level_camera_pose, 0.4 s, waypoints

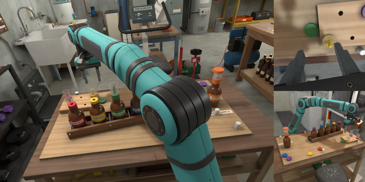R -253 407 726, 1 100 0, -98 1 -22, 52. Camera 553, -5 56 83, 100 8 0
R437602432501600500402501478052

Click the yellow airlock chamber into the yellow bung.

R431610436500600500402500478052
